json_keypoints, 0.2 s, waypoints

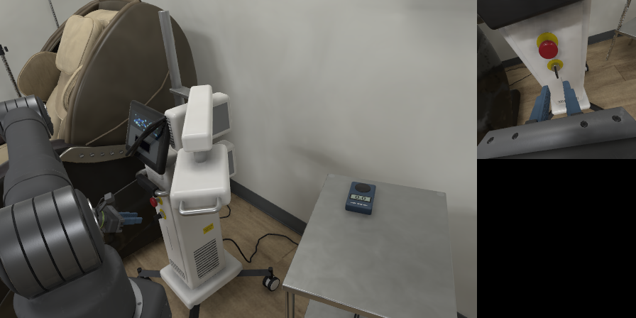R 603 190 563, 61 -61 -50, -71 -71 0, 26. Camera -299 -303 1323, 86 10 -50, 7 -99 -8
{"arm": {"points": [529.5, 263.2, 623.3, 619.0, 206.1, 562.7, 586.4, 173.5, 562.9]}}

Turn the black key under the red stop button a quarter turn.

{"arm": {"points": [549.4, 242.3, 606.7, 638.9, 185.3, 546.2, 606.4, 152.7, 546.3]}}
